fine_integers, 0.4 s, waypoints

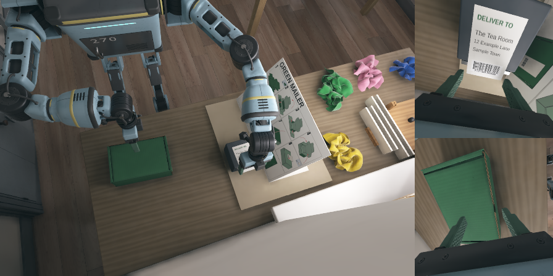R 478 -5 122, 21 0 -98, -98 -3 -21, 74. L 674 424 107, 17 1 -98, -11 99 -1, 82. Base. Camera 875 134 1095, -34 14 -93, 21 98 7
47828,-535,12229,-21404,20863,-2250,7444,67377,42406,10665,-1649,29631,15,8213,0,0,0

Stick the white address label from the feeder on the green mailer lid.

47819,-533,12313,-21239,20871,-2317,7444,67377,42406,9065,-1695,29651,86,7412,-4,14,2
